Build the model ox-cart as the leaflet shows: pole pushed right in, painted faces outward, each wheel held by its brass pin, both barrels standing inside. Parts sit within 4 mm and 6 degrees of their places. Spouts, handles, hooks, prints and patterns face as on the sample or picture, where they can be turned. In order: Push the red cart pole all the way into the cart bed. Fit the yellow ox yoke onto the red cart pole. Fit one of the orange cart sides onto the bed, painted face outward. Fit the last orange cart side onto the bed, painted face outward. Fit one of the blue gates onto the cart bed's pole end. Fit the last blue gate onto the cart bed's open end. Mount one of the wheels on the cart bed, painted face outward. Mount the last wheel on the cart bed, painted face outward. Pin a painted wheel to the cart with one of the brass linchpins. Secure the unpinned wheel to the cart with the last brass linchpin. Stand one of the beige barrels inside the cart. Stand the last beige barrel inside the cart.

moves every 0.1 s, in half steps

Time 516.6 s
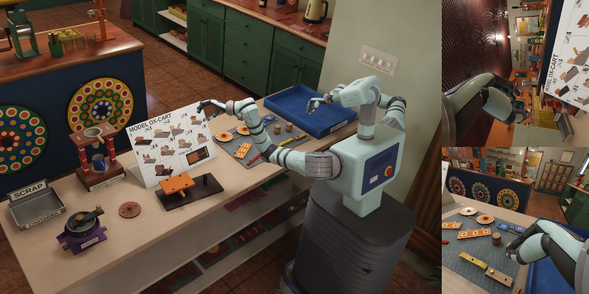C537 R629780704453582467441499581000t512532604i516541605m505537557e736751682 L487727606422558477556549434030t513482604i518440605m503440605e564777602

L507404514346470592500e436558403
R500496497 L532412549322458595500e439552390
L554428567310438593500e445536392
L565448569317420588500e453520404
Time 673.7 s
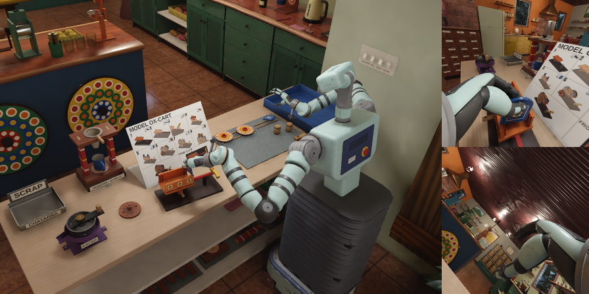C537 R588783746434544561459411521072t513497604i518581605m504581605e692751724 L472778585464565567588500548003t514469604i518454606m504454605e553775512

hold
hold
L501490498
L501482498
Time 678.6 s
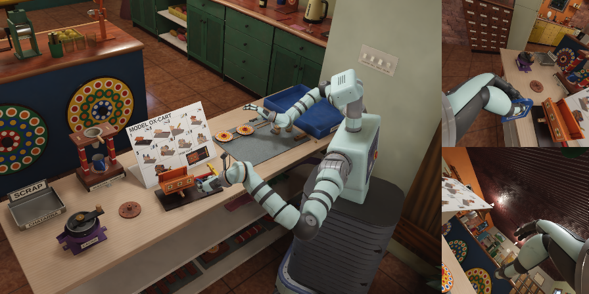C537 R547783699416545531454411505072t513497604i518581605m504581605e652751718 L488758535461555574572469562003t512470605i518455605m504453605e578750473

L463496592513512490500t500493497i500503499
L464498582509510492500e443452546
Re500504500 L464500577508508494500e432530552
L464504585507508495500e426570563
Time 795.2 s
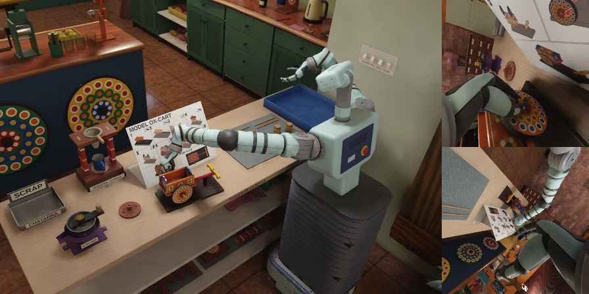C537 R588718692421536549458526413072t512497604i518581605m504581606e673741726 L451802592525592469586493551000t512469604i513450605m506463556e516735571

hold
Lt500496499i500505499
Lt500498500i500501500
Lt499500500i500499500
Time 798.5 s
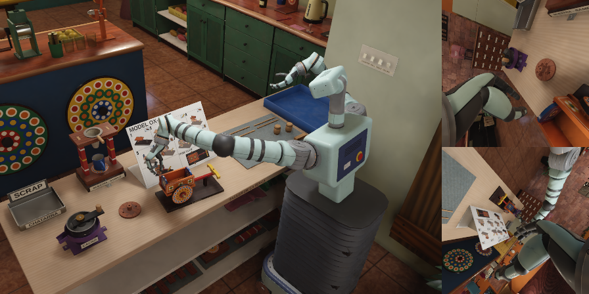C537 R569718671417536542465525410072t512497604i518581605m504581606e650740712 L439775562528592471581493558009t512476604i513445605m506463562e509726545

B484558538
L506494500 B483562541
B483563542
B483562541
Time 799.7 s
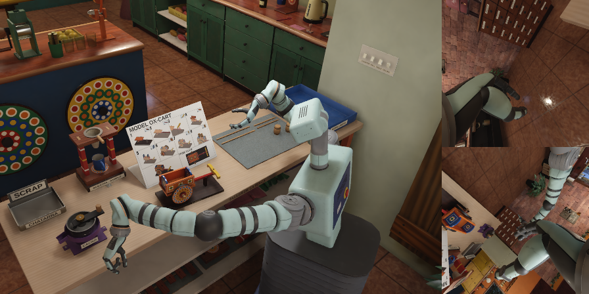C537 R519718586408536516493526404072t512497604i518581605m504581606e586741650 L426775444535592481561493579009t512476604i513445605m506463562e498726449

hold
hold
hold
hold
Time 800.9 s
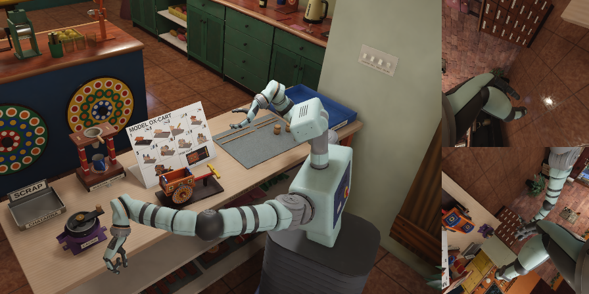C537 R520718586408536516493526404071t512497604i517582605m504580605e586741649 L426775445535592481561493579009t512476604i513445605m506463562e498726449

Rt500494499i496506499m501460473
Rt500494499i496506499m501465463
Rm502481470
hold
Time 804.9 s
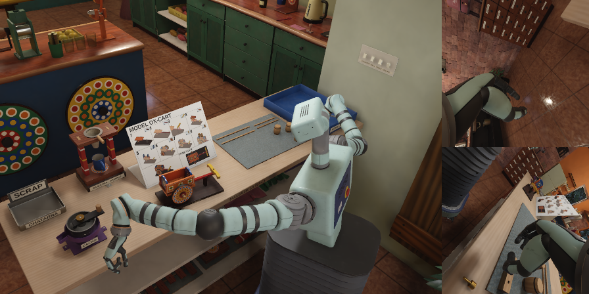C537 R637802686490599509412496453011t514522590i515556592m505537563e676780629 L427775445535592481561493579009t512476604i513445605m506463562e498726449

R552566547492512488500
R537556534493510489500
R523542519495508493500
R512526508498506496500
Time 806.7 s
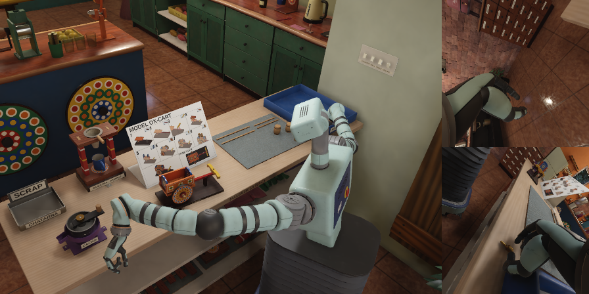C537 R645821695498600504408499461011t514522590i515556592m505537563e668784634 L427775445535592481561493579009t512476604i513445605m506463562e498726449

R501518498
R501512498
R501506498
hold
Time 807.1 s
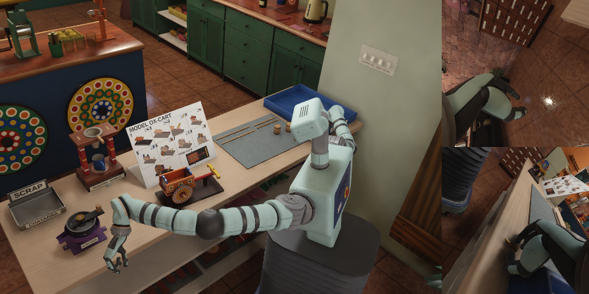C537 R645824695498600504408499461011t514522590i515556591m505537563e666786633 L427775445535592481561493579009t512476604i513445605m506463562e498726449

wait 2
Rt501505500i501496500
hold
Ri500496500
Ri500496501
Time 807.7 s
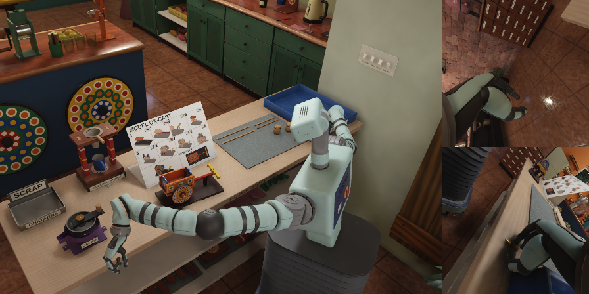C537 R645824695498600504408499461005t515527590i515553591m505537563e666786633 L427775445535592481561493579009t512476604i513445605m506463562e498726449

Ri500496501
Rt500501500i500496500
Rt500502500i501495500
Rt500499500i500499500
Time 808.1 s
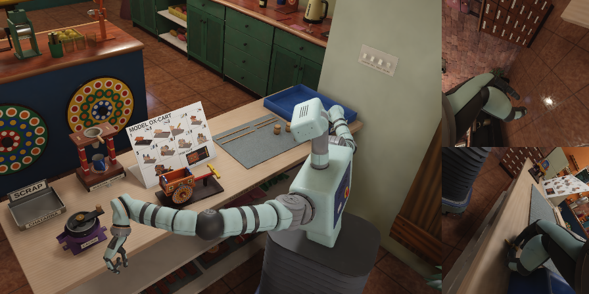C537 R645824695498600504408499461002t515528591i515549591m505537563e666786633 L427775445535592481561493579009t512476604i513445605m506463562e498726449

Rt500501499i500499499m500500499
Rt500503498i500498498m500500497
R501496498
R501490498i500497499m500500497
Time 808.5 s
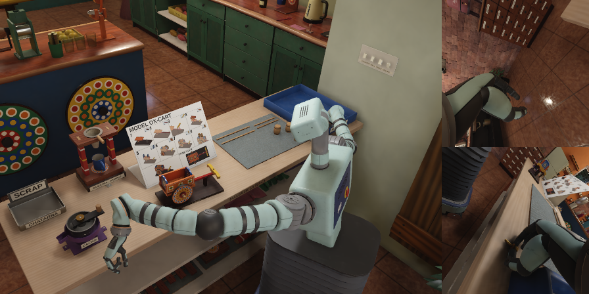C537 R645824695498600504408499461002t515528590i515548591m505537560e666786633 L427775445535592481561493579009t512476604i513445605m506463562e498726449

R501484498t500503499m500500497
R500480500e497496503
R500478500m500500497
R501476498i501497499
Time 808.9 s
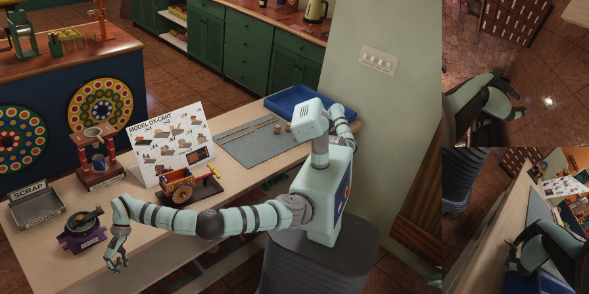C537 R645821695498600504408499461002t515528590i515548591m505537557e667785634 L427775445535592481561493579009t512476604i513445605m506463562e498726449

R501474498t501504499m500500497
R501472498
R501478498
R501486498
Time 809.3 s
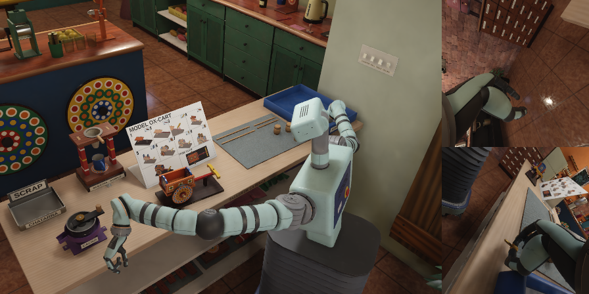C537 R645816695498600504408500461001t515529590i516548591m505537554e669782634 L427775445535592481561493579009t512476604i513445605m506463562e498726449

R501494498
hold
hold
R497486495496500499500
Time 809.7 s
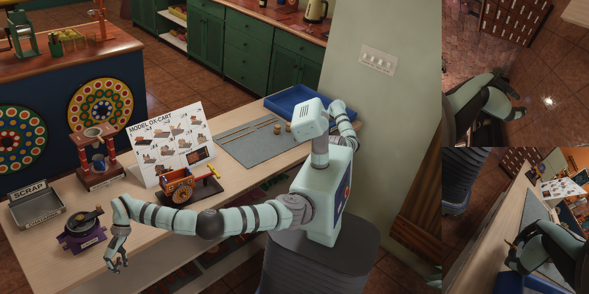C537 R645815695498600503408499461001t515529590i516548591m505537554e669782634 L427775445535592481561493579009t512476604i513445605m506463562e498726449

R488474490488504495500
R468468476479506490500
R447466460473506485500
R431470449472506481500
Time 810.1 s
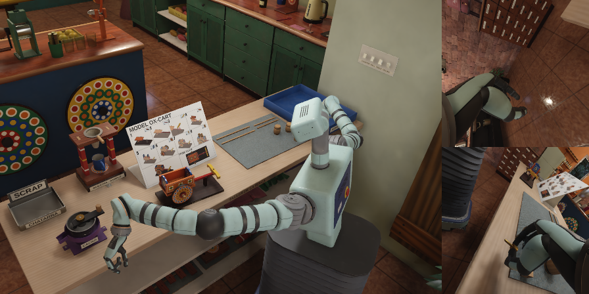C537 R636809688508599487406503465001t515529590i516548591m505537554e672776635 L427775445535592481561493579009t512476604i513445605m506463562e498726449

R423478439470506480500e500476513
R418482436474502478500e491480516
R414484434480498477500e485478521
R414486434484496479500e479476524
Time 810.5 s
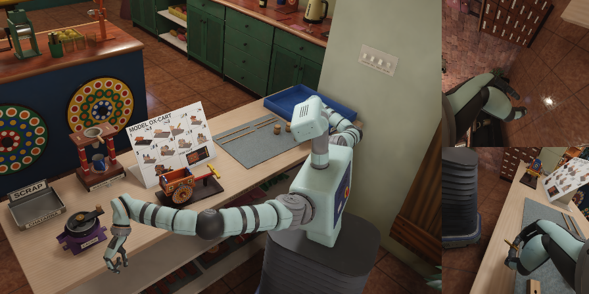C537 R618805674525592470408514464001t515529590i516548591m505537554e671770639 L427775445535592481561493579009t512476604i513445605m506463562e498726449

R414486434488496480500e471478528
R412486433496494480500e464482530
R412486433501490483500e457484532
R412486433507490485500e447486534
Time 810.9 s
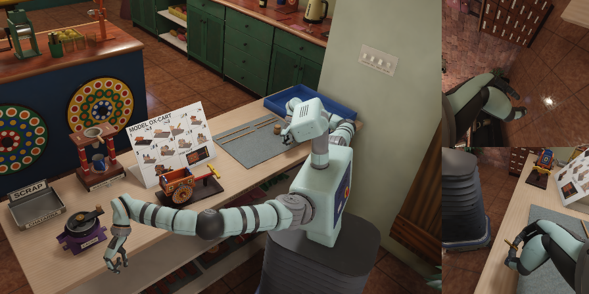C537 R602803661540587470413526459001t515529590i516548591m505537554e664765645 L427775445535592481561493579009t512476604i513445605m506463562e498726449

R414486432512490486500e444488531
R414484432518490491500e437492531
R414484432521488497500e431500528
R415484433524488500500e423504526
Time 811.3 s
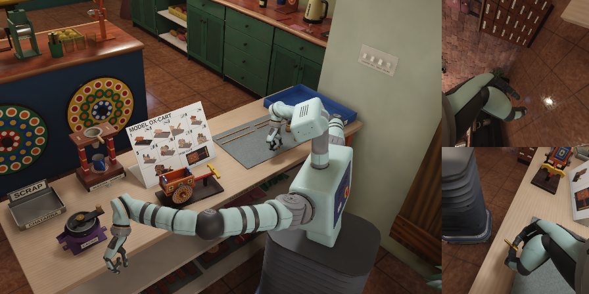C537 R581801645550586487420540456001t515529590i516548591m505537554e650763652 L427775445535592481561493579009t512476604i513445605m506463562e498726449

R415484433529490503500e415508522
R415484430532490509500e406514517
R417484431532492512500e400516512
R420484434532492514500e398514505
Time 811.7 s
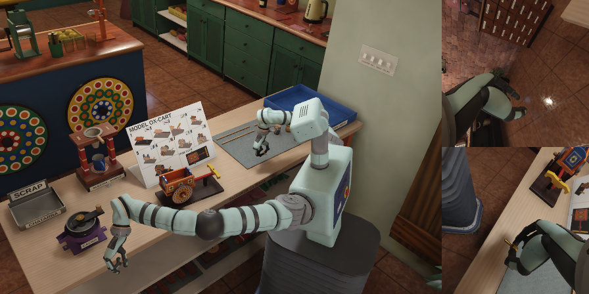C537 R562798631546588512421547461001t515529590i516548591m505537554e630765656 L427775445535592481561493579009t512476604i513445605m506463562e498726449

R423484437533492517500e399512498
R427484441533494520500e400510491
R430486443533494523500e402510485
R433486446530494523500e405508479
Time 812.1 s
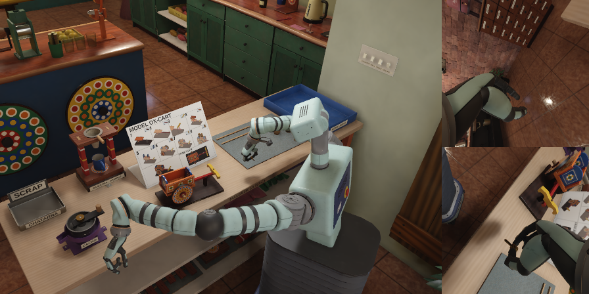C537 R547796620535588533417545467001t515529590i516548591m505537554e609766655 L427775445535592481561493579009t512476604i513445605m506463562e498726449

R436486445530494523500e409506475
R438486447529494525500e412504467
R441486449529494525500e419506462
R442488451529494525500
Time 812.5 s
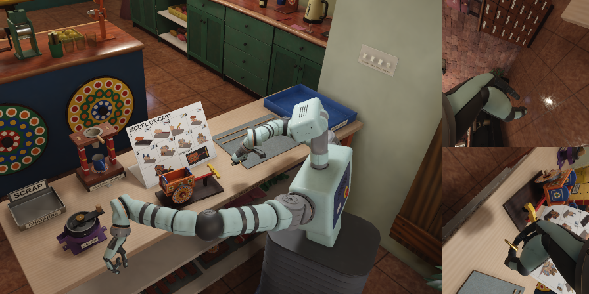C537 R530794608516581556411536474001t515529590i516548591m505537554e589766648 L426775445535592481561493579009t512476604i513445605m506463562e498726449

R444490452528494526500
R444490452526492528500
R444490452525492526500
R445492453526492525500e447522445
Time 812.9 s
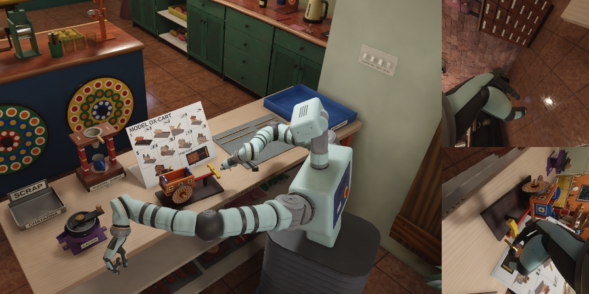C537 R518792599501571570406525475001t515529590i516548591m505537554e574767637 L426775445535592481561493579009t512476604i513445605m506463562e498726449

R444492455528492526500
R444490455526492528500
R444492455525490526500
R442492453526490525500
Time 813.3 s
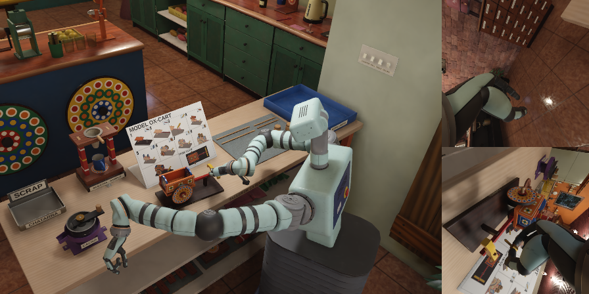C537 R503790588482551584404510473001t515529590i516548591m505537554e564770625 L426775445535592481561493579009t512476604i513445605m506463562e498726449

R442494453526488525500
R441494455525488526500e462466455
R440494457525488526500e463462450
R438496455525486524500e465466446
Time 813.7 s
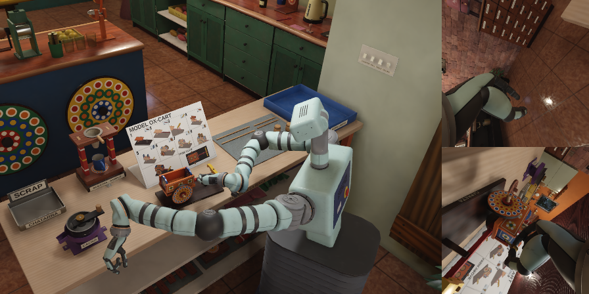C537 R488788577467529590406498466001t515529590i516548591m505537554e555764614 L426775444535592481561493579009t512476604i513445605m506463562e498726449

R437498454526484522500e467470440
R434500454526484522500e471474436
R434504457526484522500e476480430
R443514462523486519500e485494432
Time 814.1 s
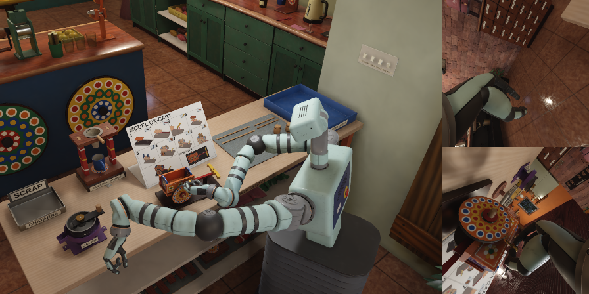C537 R473789567454503589411490455001t515529590i516548591m505537554e549759599 L426775445535592481561493579009t512476604i513445605m506463562e498726449

R457522471518486516500
R476530485512490508500
R494532498
R502526504500498500500
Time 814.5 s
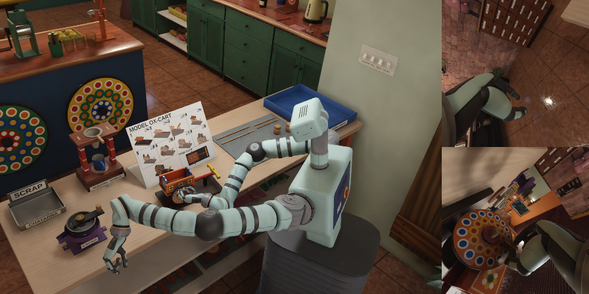C537 R468796563450494586414489449001t515529590i516548591m505537554e548762590 L426775445535592481561493579009t512476604i513445605m506463562e498726449

R503516503
hold
hold
hold
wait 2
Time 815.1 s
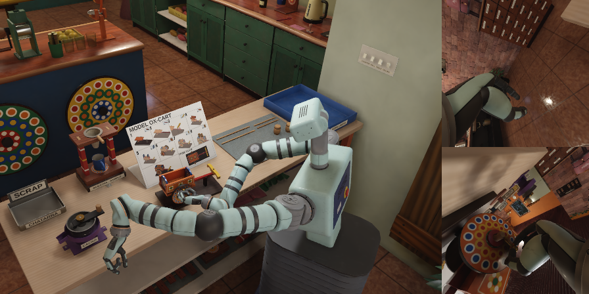C537 R468797563449494586415489449001t515529590i516548591m505537554e549764589 L426775445535592481561493579009t512476604i513445605m506463562e498726449

R505496504
R506496505
R505496504
hold
hold
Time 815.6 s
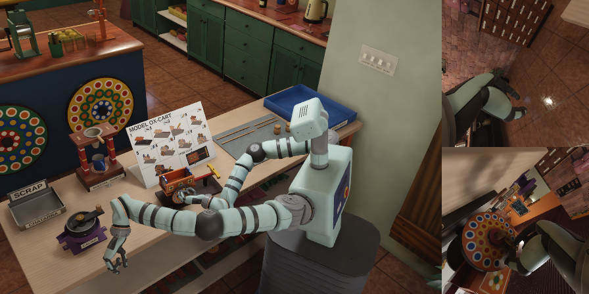C537 R468797564449494586415489449001t515529590i516548591m505537554e549764590 L426775445535592481561493579009t512476604i513445605m506463562e498726449

R501498498505500504500
R501500498510500506500
Re504516493
R503498500503500503500
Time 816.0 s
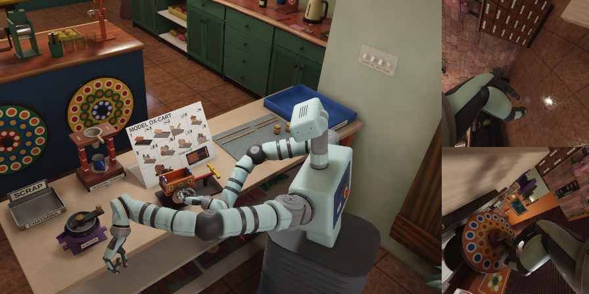C537 R468797564450489586415489449001t515529590i516548591m505537554e549766589 L426775444535592481561493579009t512476604i513445605m506463562e498726449

hold
hold
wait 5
R504498501498500499500
R504498501498500496500e503510503
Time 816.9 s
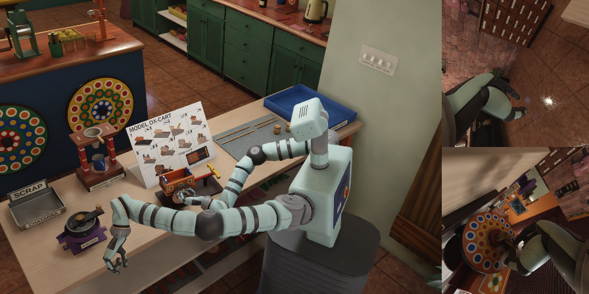C537 R468797564450488586415489448001t515529590i516548591m505537554e549766589 L426775445535592481561493579009t512476604i513445605m506463562e498726449

R504498501e505514504
R504498501e503512500
R503500500e504512498
Re504512498
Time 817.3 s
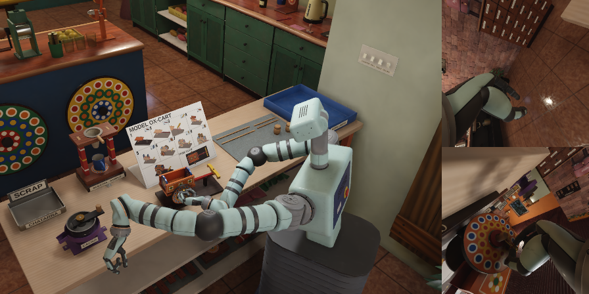C537 R468798564449490586415490449001t515529590i516548591m505537554e550769590 L426775445535592481561493579009t512476604i513445605m506463562e498726449

R503500503
R503502503e504510498
Re504510495
hold
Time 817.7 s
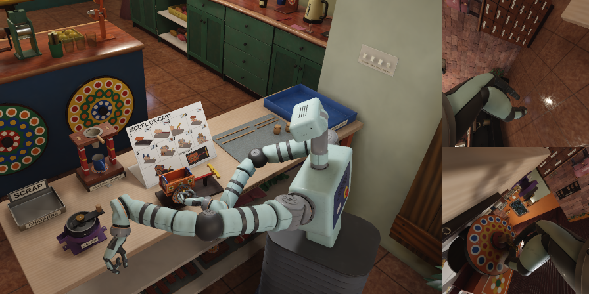C537 R468799564449490586415490449001t515529590i516548591m505537554e551771590 L426775445535592481561493579009t512476604i513445605m506463562e498726449

hold
hold
R503498500
R503502500e504512495
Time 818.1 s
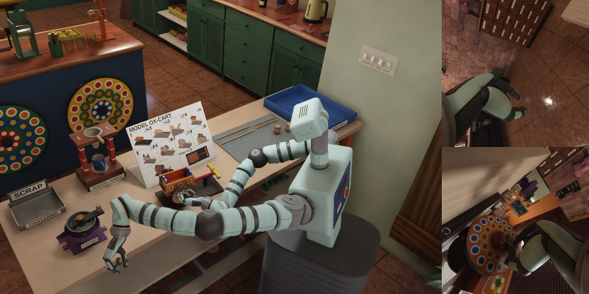C537 R468799564449490586415490449001t515529590i516548591m505537554e551772590 L426775445535592481561493579009t512476604i513445605m506463562e498726449

R504506501e507518495
R504508501e505516494
R503506500e505514494
R503506500e505514494
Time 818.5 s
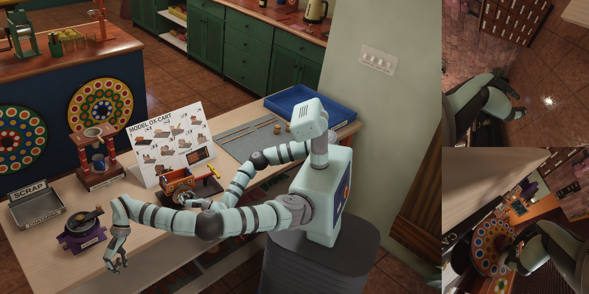C537 R468801564449490586415490449001t515529590i516548591m505537554e553775590 L426775445535592481561493579009t512476604i513445605m506463562e498726449

R504504501e505512494
R504502501e504510495
Re502506494
hold
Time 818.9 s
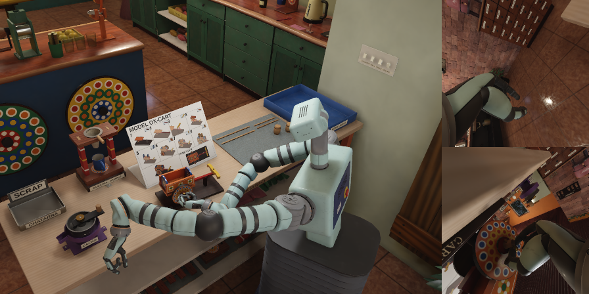C537 R468803564449490586415490449001t515529590i516548591m505537554e554777590 L426775445535592481561493579009t512476604i513445605m506463562e498726449

hold
hold
Rt501502499i500498499
Rt500500499i500499500
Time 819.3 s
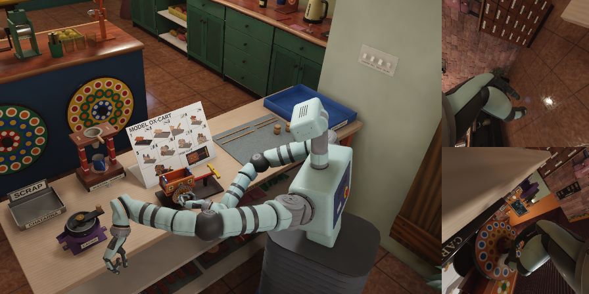C537 R468803564449490586415490449001t515529590i516548591m505537554e554777589 L426775445535592481561493579009t512476604i513445605m506463562e498726449

Rt500499500i500501500
Rt500498500i500502500
Rt500498500i500503500
Rt500497500i500503500
